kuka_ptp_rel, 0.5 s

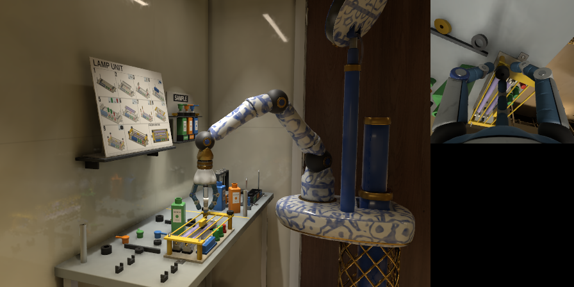R joints -50 37 -11 88 8 56 -140, 446 345 81, 0 0 -100, -100 8 0, 34, tips 0 -25 146, 22 12 146, -22 13 146. Torso joints 527. Base. Camera -34 1514 430, 35 -93 -8, -94 -35 0

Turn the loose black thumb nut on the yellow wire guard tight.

PTP_REL {A1 0.17, A2 -0.04, A3 0.26, A4 -0.03, A5 -0.19, A6 0.03, A7 -1.13}
GRIP(25.6)
SET_thumb({thumb_x 0.0, thumb_y 4.9, thumb_z 0.0})
SET_index({index_x -3.3, index_y -2.0, index_z 0.1})
SET_middle({middle_x 3.1, middle_y -2.1, middle_z 0.0})
